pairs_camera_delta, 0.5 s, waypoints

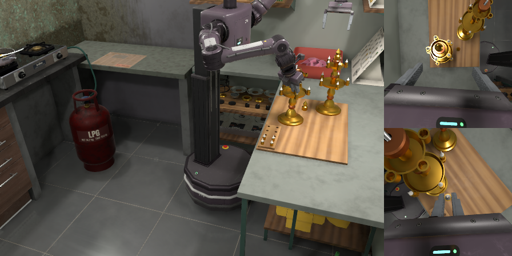R 496 -184 1709, 43 57 70, 62 38 -69, 15. L 744 -521 1838, -12 97 21, -90 -19 40, 110. Base. Camera 1763, -4 -86 -51

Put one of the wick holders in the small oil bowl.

R: position x=+64 y=-119 z=+28 rotation rx=-0.5 ry=-9.9 rz=-5.9 grip=-15 | L: position x=+0 y=+0 z=+1 | base forward=+0 left=+0 turn_left=+0.0
